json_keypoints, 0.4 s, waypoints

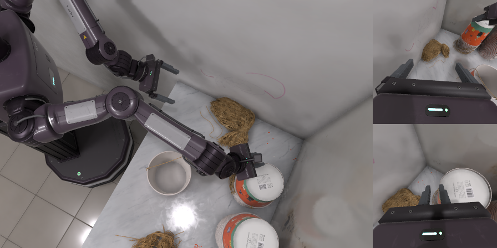R 736 -506 237, 73 -2 -68, -9 -99 -6, 22. L 533 -165 269, 73 -36 -59, -41 -91 4, 110. Camera 439 -616 1262, 9 29 -95, 95 -30 0
{"right": {"points": [648.2, -502.9, 318.9, 738.0, -485.0, 238.6, 734.5, -526.7, 236.2]}, "left": {"points": [445.4, -122.5, 339.5, 505.7, -224.5, 271.8, 559.5, -106.3, 266.4]}}

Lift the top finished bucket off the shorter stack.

{"right": {"points": [684.1, -474.1, 319.7, 772.9, -494.8, 238.9, 752.3, -531.3, 236.5]}, "left": {"points": [445.5, -122.6, 339.3, 505.8, -224.6, 271.7, 559.6, -106.4, 266.3]}}
